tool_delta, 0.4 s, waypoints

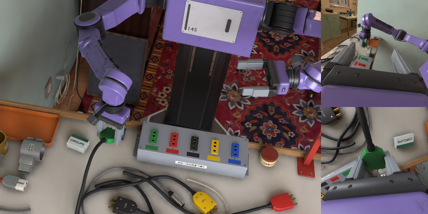R -37 1248 950, -6 99 -11, -90 0 44, 49. L 346 1047 1037, -100 7 -4, -4 -2 100, 94. Camera 2244, 7 75 65, 100 -10 0

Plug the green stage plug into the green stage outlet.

R472480467487538541490 L500500500
